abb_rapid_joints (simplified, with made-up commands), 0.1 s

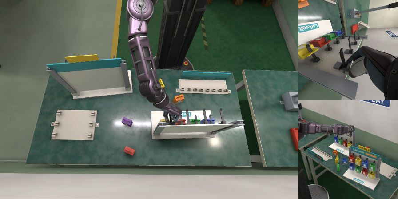R joints 70 47 -98 52 -30 32 46, 642 -300 275, 65 -11 -75, 12 99 -4, 3, tips 13 28 104, 14 50 105, 5 38 53, -9 36 47, -18 35 43. Torso joints 823. Base. Camera 746 -446 920, -33 11 -94, 20 98 4
MoveAbsJ [70.4,47.2,-97.7,52.5,-29.5,32.1,45.8], v10, fine, tool0;
g_MoveTo 3.5;
Set_thumb [13.1,28.0,104.0];
Set_index [14.2,50.3,105.2];
Set_middle [5.3,37.8,52.8];
Set_ring [-8.9,36.3,46.9];
Set_little [-18.5,35.2,42.6];
Set_torso [823.3];
Set_base [0.0,0.0,0.0];

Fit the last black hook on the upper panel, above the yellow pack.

MoveAbsJ [69.2,46.6,-96.8,51.1,-29.0,32.4,44.5], v60, fine, tool0;
g_MoveTo 0.0;
Set_thumb [14.8,49.7,95.1];
Set_index [17.0,28.5,95.2];
Set_middle [5.2,37.3,53.5];
Set_ring [-9.1,36.5,46.8];
Set_little [-18.1,35.2,42.6];
Set_base [0.0,-0.2,0.0];
